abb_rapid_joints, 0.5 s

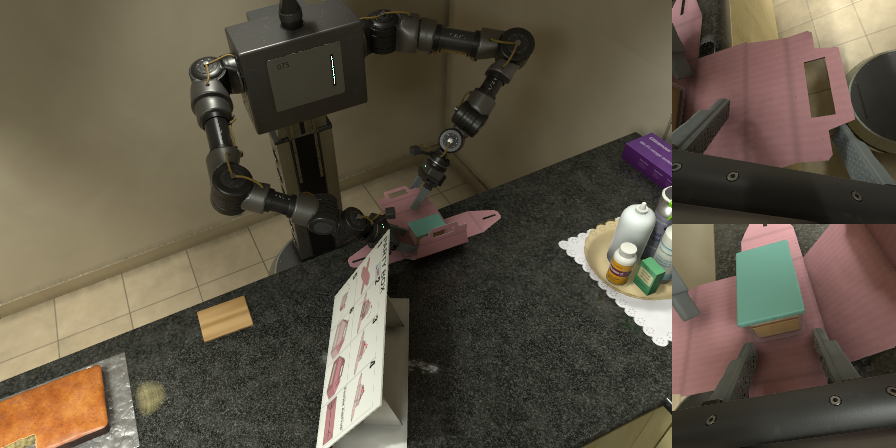R joints 77 11 -105 79 -23 9 -110, 553 107 17, 3 77 -63, 100 -3 0, 60. L joints 81 61 -121 125 -16 -6 -160, 397 198 -2, 16 -68 -71, -85 26 -45, 110. Torso joints 786. Camera 1531 -329 1217, -67 17 -72, 34 93 -10
T_ROB_R: MoveAbsJ [77.5,11.4,-105.1,79.5,-23.1,9.4,-109.9], vmax, fine, tool0;
T_ROB_R: g_MoveTo 59.8;
T_ROB_L: MoveAbsJ [80.7,60.7,-121.4,124.7,-16.2,-5.7,-160.2], vmax, fine, tool0;
T_ROB_L: g_MoveTo 109.8;
Set_torso [786.3];

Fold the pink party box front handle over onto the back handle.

T_ROB_R: MoveAbsJ [77.1,11.2,-105.4,78.7,-23.2,9.6,-110.1], vmax, fine, tool0;
T_ROB_L: MoveAbsJ [93.4,59.5,-117.7,128.5,-26.5,0.6,-146.5], vmax, fine, tool0;
Set_torso [787.7];
